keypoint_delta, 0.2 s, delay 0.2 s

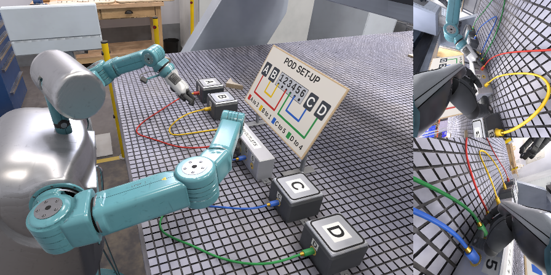R 115 652 877, 41 91 8, -34 7 94, 3, tips 19 34 105, 19 58 107, 7 46 62. L -65 548 1060, 38 88 30, -62 0 78, 14, tips 17 -27 106, 17 -68 108, 7 -43 74. Base. Camera 677, 1 56 83, 100 -1 0

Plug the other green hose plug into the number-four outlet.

R513499503498500504502500496t500517491i504481487m500500499 L501501500500499501500499501t500500500i500500499m500500499 B500500500
